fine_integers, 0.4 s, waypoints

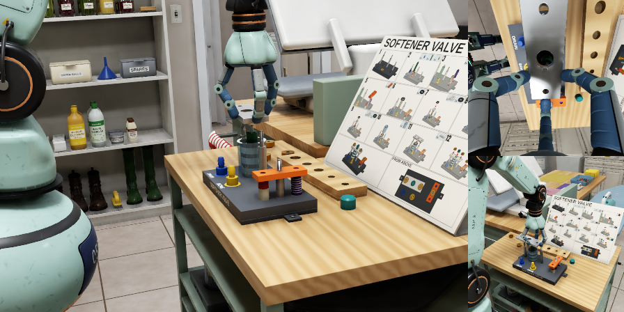R 380 70 151, 0 5 -100, 88 -48 -2, 50, tips 0 -34 145, 30 15 145, -27 15 145. Base. Camera 174 -890 340, 16 95 -26, 98 -19 -5
38025,6970,15150,-26667,-15875,-426,4967,0,-3441,14532,2977,1510,14540,-2692,1480,14466,0,0,0

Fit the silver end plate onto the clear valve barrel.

38787,4815,14461,-25864,-17129,-397,3485,0,-1464,13798,644,-228,13343,-789,278,13666,-18,3,-1
